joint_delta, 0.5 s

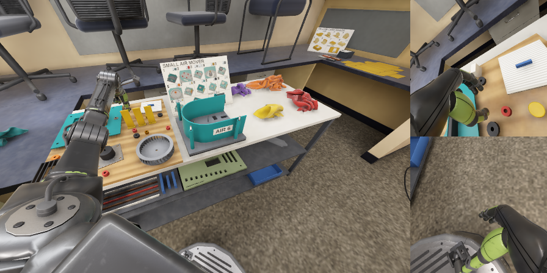R joints -31 14 1 63 84 -17 1, 141 -260 349, 16 70 -69, 55 -65 -53, 96, tips 15 -12 123, 21 106 124, 4 106 125, -13 107 122, -28 104 102. L joints 59 55 -15 42 25 -71 25, 518 721 847, 1 1 -100, -55 -83 -1, 37, tips 15 -21 124, 24 -73 125, 7 -73 125, -10 -40 66, -21 -39 59. Torso joints 302. Base. Head 25 44. Camera 93 37 1274, 65 31 -70, 43 -90 0

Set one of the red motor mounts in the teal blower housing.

R500500500500499500501500t500500500i500500500m500500500r500500500l500500500 L410498517623504454581501i500500500m500500500r500500500l500500500 B500500500
